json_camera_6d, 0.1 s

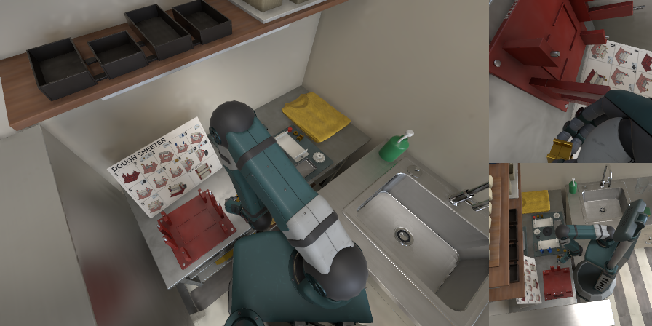R -25 159 903, 18 -17 97, -98 1 18, 17, tips 15 30 124, 24 63 126, 6 61 125. Base. Camera 971, 0 -53 -85
{"arm": {"position": [-0.025, 0.159, 0.903], "rotation": [0.045, 0.985, 0.164, -0.983, 0.014, 0.182], "gripper": 0.017, "thumb": [0.015, 0.030, 0.124], "index": [0.024, 0.063, 0.126], "middle": [0.006, 0.061, 0.125]}, "base": [0.000, 0.000, 0.000]}

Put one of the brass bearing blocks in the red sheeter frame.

{"arm": {"position": [-0.029, 0.135, 0.863], "rotation": [0.142, 0.989, -0.034, -0.948, 0.146, 0.283], "gripper": 0.002, "thumb": [0.017, 0.039, 0.122], "index": [0.023, 0.055, 0.124], "middle": [0.006, 0.060, 0.124]}, "base": [0.000, 0.000, 0.000]}
